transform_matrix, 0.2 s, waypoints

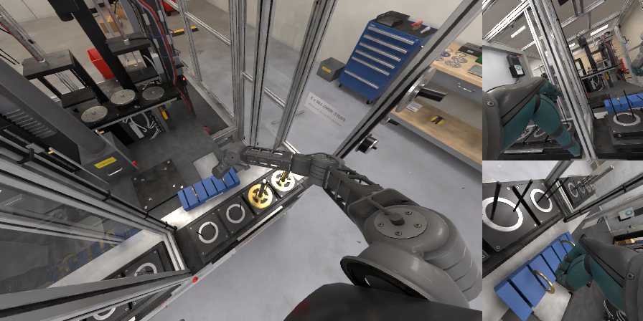R 575 -259 205, 34 -24 -91, 8 97 -23, 0, tips 14 41 121, 22 49 125, 4 49 125, -13 51 122. L 174 183 279, 65 -17 -74, -76 -20 -62, 96, tips 15 12 123, 21 -106 124, 4 -106 125, -13 -107 122. Base. Camera 210 -48 986, 38 -37 -85, -70 -72 0
right matrix: -0.937 0.076 0.342 0.575 -0.009 0.970 -0.241 -0.259 -0.350 -0.229 -0.908 0.205; gripper: 0.000; thumb: 0.014 0.041 0.121; index: 0.022 0.049 0.125; middle: 0.004 0.049 0.125; ring: -0.013 0.051 0.122
left matrix: 0.042 -0.756 0.653 0.174 -0.966 -0.198 -0.167 0.183 0.255 -0.624 -0.739 0.279; gripper: 0.096; thumb: 0.015 0.012 0.123; index: 0.021 -0.106 0.124; middle: 0.004 -0.106 0.125; ring: -0.013 -0.107 0.122
base: 0.000 0.000 0.000

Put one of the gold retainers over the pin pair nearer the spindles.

right matrix: -0.942 0.111 0.315 0.578 0.047 0.978 -0.204 -0.259 -0.331 -0.177 -0.927 0.197; gripper: 0.006; thumb: 0.014 0.031 0.123; index: 0.023 0.058 0.127; middle: 0.003 0.059 0.126; ring: -0.013 0.058 0.122
